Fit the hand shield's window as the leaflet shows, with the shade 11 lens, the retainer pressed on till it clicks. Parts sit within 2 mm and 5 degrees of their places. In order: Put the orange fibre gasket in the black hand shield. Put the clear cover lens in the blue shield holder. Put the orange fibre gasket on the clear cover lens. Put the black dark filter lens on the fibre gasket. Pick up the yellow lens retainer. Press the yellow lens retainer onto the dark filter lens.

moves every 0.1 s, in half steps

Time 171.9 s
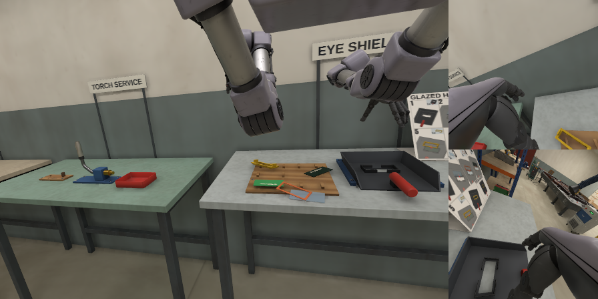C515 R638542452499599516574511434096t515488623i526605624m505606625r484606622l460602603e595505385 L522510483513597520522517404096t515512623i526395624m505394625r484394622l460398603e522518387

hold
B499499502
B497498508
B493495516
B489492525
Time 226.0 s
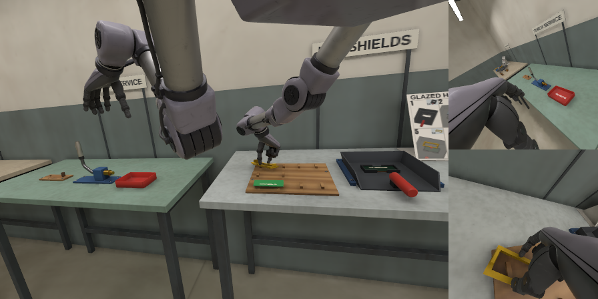C515 R540586497479598492583522552025t515519624i523573625m505544568r489540560l473538555e556510413 L418510424495597524583517447096t515512623i526395624m505394625r484394622l460398603e486518356

R500488497m500500497r500501497l500501498
R502472499502500499500
R502458499512500498500m500500497l500501498
R506452495522500498500m500501498r500501499
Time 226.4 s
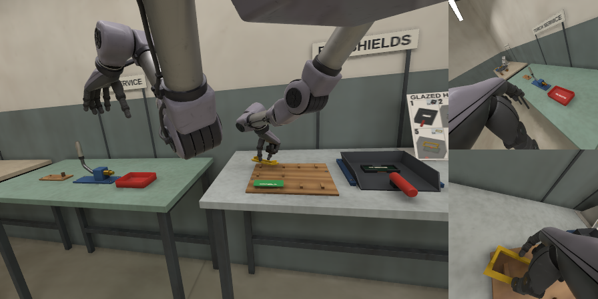C515 R541581497480598495583519553025t514519624i523574625m505544564r488541557l473539552e558513410 L418510424495597524583517447096t515512623i526395624m505394625r484394622l460398603e486518356

R517450486530500496500
R529452484535498495500r500501499l500501499
R542454481536498494500
R552456478536496491500
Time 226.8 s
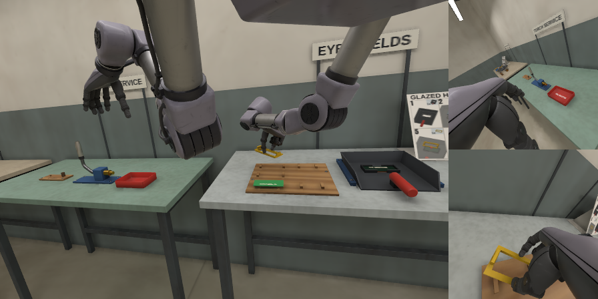C515 R546570494484597519583503556025t514519624i523574625m505545563r488543556l472540551e564522395 L418510424495597524583517447096t515512623i526395624m505394625r484394622l460398603e486518356

R565460475535494489500
R578464469534494488500
R591468466527492486500
R595474468517490483500
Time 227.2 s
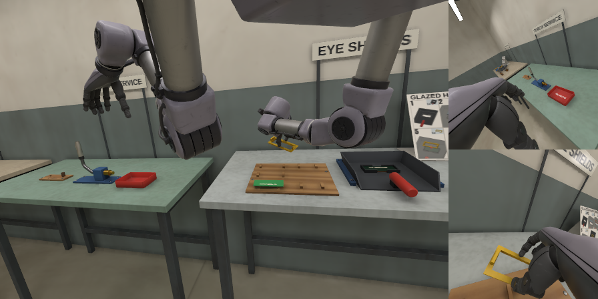C515 R563562488491591539579483559026t514519624i523574625m505545563r488543556l472540551e578529379 L418510424495597524583517447096t515512623i526395624m505394625r484394622l460398603e486518356

R598478471509488482500
R600484470503488482500
R601490466500486482500
R600496467500486482500
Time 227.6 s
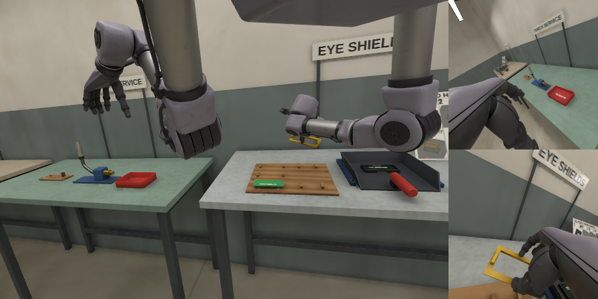C515 R584559482499591542570470565026t514519624i523574625m505545563r488543556l472540551e600529370 L418510424495597524583517447096t515512623i526395624m505394625r484394622l460398603e486518356

R598500468499488480500
R600502470498488481500
R601506469496486483500
R603512467495486481500
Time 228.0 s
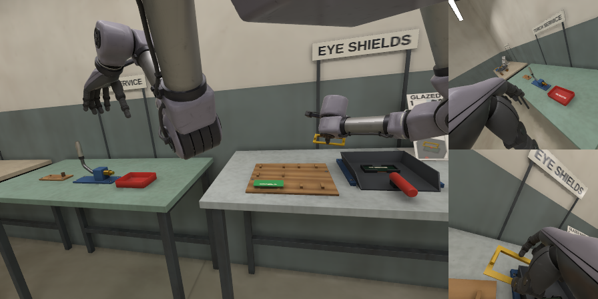C515 R606559475507591541558463572026t514519624i523574625m505545563r488543556l472540551e626521364 L418510424495597524583517447096t515512623i526395624m505394625r484394622l460398603e486518356

R601518469493488482500
R597522470491488486500
R596528472484488493500
R596534472474488500500
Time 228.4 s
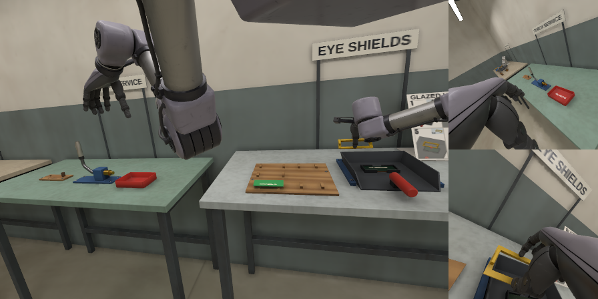C515 R628564468512593535547464580026t514519624i523574625m505545563r488543556l472540551e650502364 L418510424495597524583517447096t515512623i526395624m505394625r484394622l460398603e486518356

R587540477469490507500
R577546480469490513500
R557550487471492516500
R542550491473492517500
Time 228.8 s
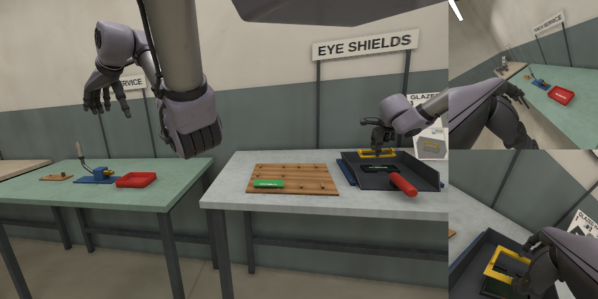C515 R644574463502599515543486589025t514519624i523574625m505545563r488543556l472540551e662484373 L419510424495597524583517447096t515512623i526395624m505394625r484394622l460398603e486518356

R525542495480494514500
R513528500488498510500
R504518499494500505500
R500510500496498501500
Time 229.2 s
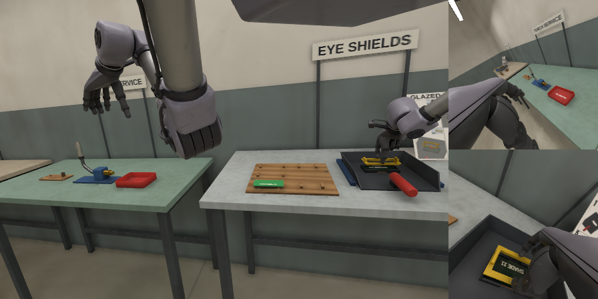C515 R647581462494600504541499591025t514519624i523574625m505545563r488543556l472540551e661485374 L418510424495597524583517447096t515512623i526395624m505394625r484394622l460398603e486518356

R500504500
hold
R500500500
hold
hold
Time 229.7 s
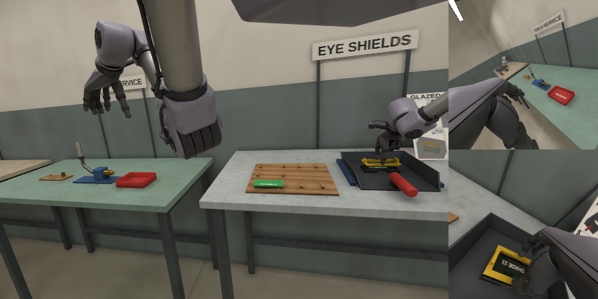C515 R647582462494600503540500591025t514519624i523574625m505545563r488543556l472540551e661486374 L418510424495597524583517447096t515512623i526395624m505394625r484394622l460398603e486518356

hold
R500510500500502503500
R498520501
R498524501498500501500
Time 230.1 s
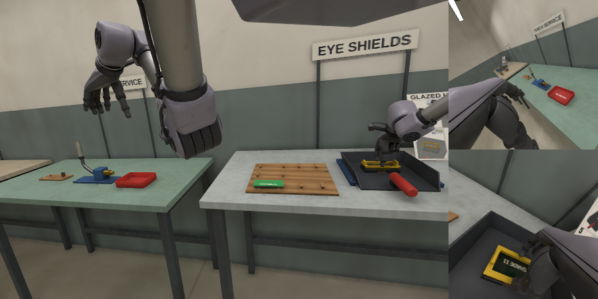C515 R647584462492600503541501591025t514519624i523574625m505545563r488543556l472540551e659489373 L418510424495597524583517447096t515512623i526395624m505394625r484394622l460398603e486518356

R500520500
R499516498
R497514497
R498518494
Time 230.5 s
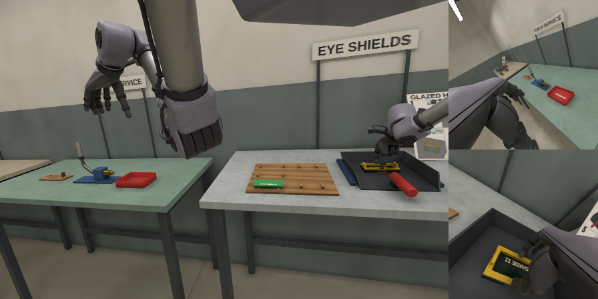C515 R647586462493600503541501591026t514518624i523573625m505545563r488543556l472540551e657493372 L419510424495597524583517447096t515512623i526395624m505394625r484394622l460398603e486518356

R496522493
R497526490
R495528488
hold
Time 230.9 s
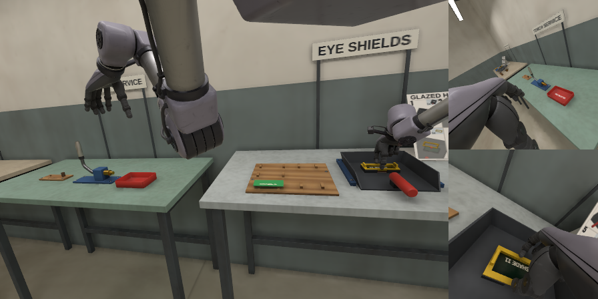C515 R647587462493600503540501591026t514517624i523573624m505545563r488543556l472540551e656494371 L419510424496597524583517447096t515512623i526395624m505394625r484394622l460398603e486518355

R494528487
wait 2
R497522490
R496516493
R498508494
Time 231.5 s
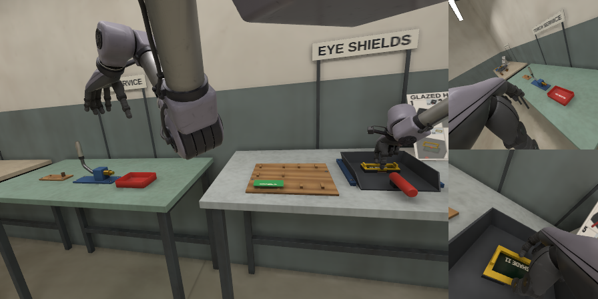C515 R647587462493600503541501591026t514518624i523573624m505545563r488543556l472540551e657493372 L419510424495597524583517447096t515512623i526395624m505394625r484394622l460398603e486518356

R499502496
R499500498
R500498500
hold
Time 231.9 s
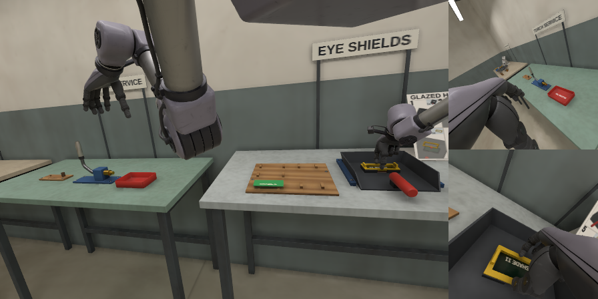C515 R647586462492600502541501591025t514519624i523574625m505545563r488543556l472540551e657493372 L418510424495597524583517447096t515512623i526395624m505394625r484394622l460398603e486518356

R500496500
hold
hold
hold
R501500502
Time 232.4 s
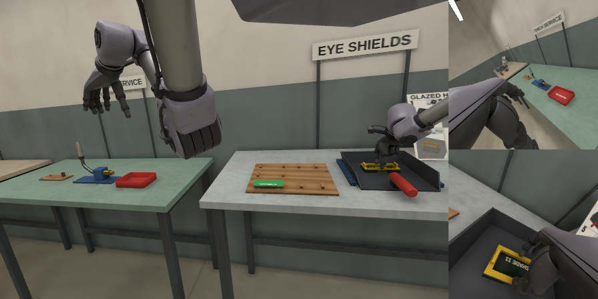C515 R647586462492600502541501591025t514520624i523574625m505545563r488543556l472540551e657492372 L418510424495597524583517447096t515512623i526395624m505394625r484394622l460398603e486518356

R501502502
hold
hold
Rt501509499i499491499r500500501
Rt501504500i500496500m500499504r500499504l500499503
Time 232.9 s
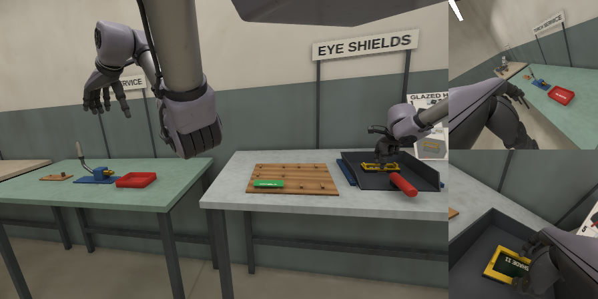C515 R647586462492600502541501591025t514519624i523574625m505545563r488543556l472540551e657492372 L418510424495597524583517447096t515512623i526395624m505394625r484394622l460398603e486518356

Rt501498500i500502500m500499508r500497507l501498507
Rt501496500i501504500m500500508r500499506l500499506
Rt501495500i501505500m500500506r500499506l500499505
Ri500505500m500499504r500500504
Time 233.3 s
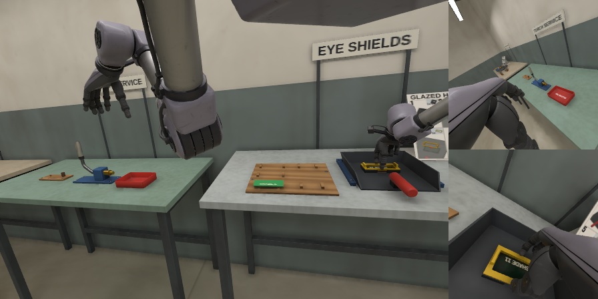C515 R647586462492600502541501591030t515516624i523578625m505544573r489540564l473538559e657493372 L418510424495597524583517447096t515512623i526395624m505394625r484394622l460398603e486518356

Ri500502500m500499502
Ri500499500r500500501
Rt499500500i500499500
Rt500501500
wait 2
R500480500
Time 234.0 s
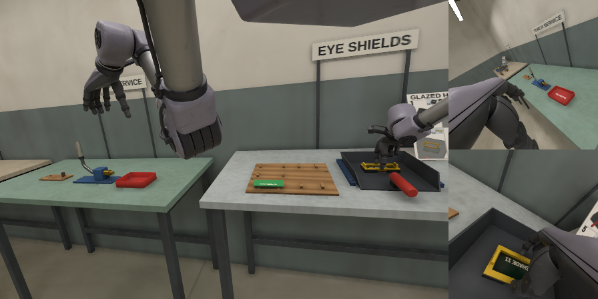C515 R647586462492600502541501591031t515515624i523578625m505543574r489540566l473537559e657493372 L418510424495597524583517447096t515512623i526395624m505394625r484394622l460398603e486518356

R499458498503500497500
R492446496512502490500
R477446491523502484500
R453442484529500481500
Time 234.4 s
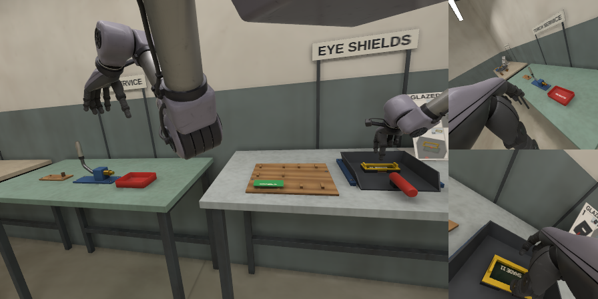C515 R644574461502599514541487590031t515515624i523578625m505543574r489540566l473537559e663482374 L418510424495597524583517447096t515512623i526395624m505394625r484394622l460398603e486518356

R438438481529500481500
R424436480529502484500
R418440479525502487500
R436448483520500489500
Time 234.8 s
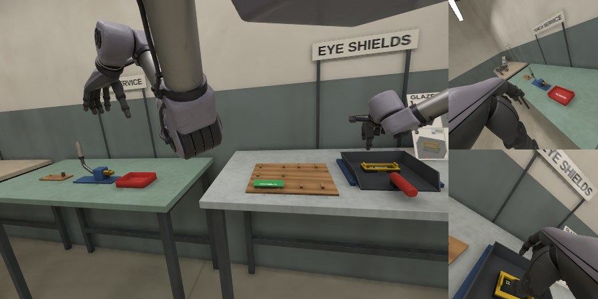C515 R628561457513594532539465585031t515515624i523578625m505543574r489540566l473537559e660488364 L418510424495597524583517447096t515512623i526395624m505394625r484394622l460398603e486518356

R460458489515500493500
R482476497509500495500
R492492499
hold
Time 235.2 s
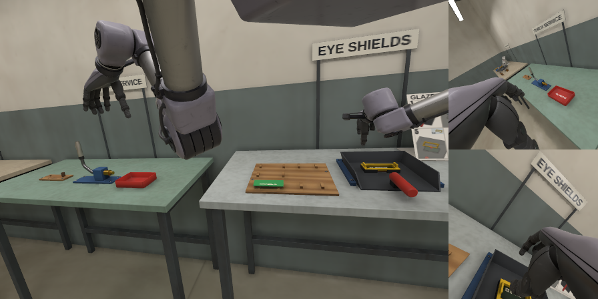C515 R625556457516591537538460583031t515515624i523578625m505543574r489540566l473537559e657493360 L418510424495597524583517447096t515512623i526395624m505394625r484394622l460398603e486518356

hold
hold
hold
R502502499
hold
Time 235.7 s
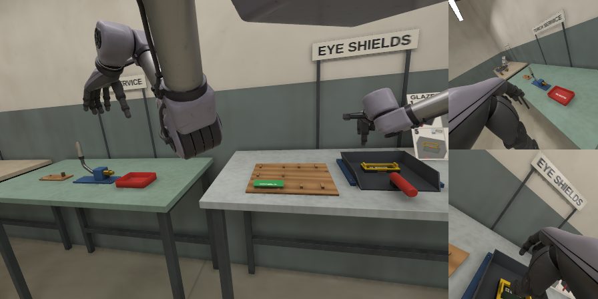C515 R625557456516592537538460583031t515515624i523578625m505543574r489540566l473537559e657493360 L418510424495597524583517447096t515512623i526395624m505394625r484394622l460398603e486518356

hold
hold
hold
hold
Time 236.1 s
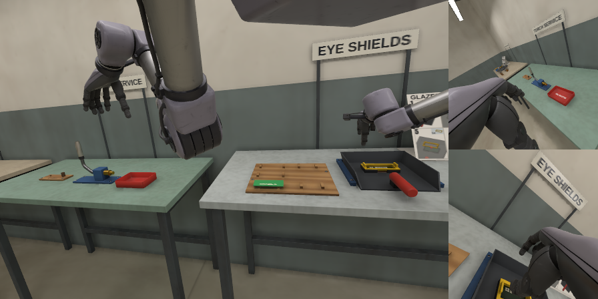C515 R625557456516592537538460583031t515515624i523578625m505543574r489540566l473537559e657493360 L418510424495597524583517447096t515512623i526395624m505394625r484394622l460398603e486518356

hold
hold
hold
hold
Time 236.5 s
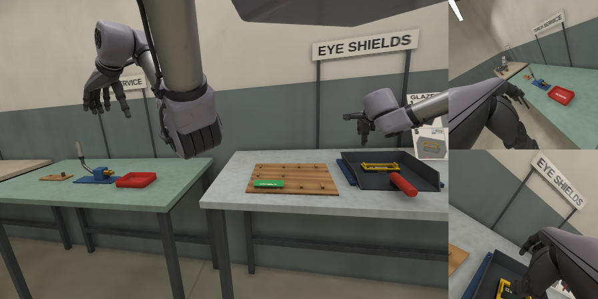C515 R625557456516592537538460583031t515515624i523578625m505543574r489540566l473537559e657493360 L418510424495597524583517447096t515512623i526395624m505394625r484394622l460398603e486518356

done
